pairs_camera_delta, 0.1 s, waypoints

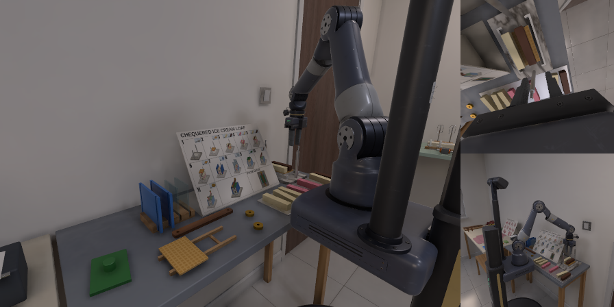R 306 -51 1032, -1 97 25, 78 -15 60, 35. Base. Camera 385, 0 -97 -25

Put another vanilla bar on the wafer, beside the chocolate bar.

position x=+20 y=-25 z=-20 rotation rx=-0.4 ry=+1.6 rz=-0.2 | base forward=+0 left=+0 turn_left=+0.0
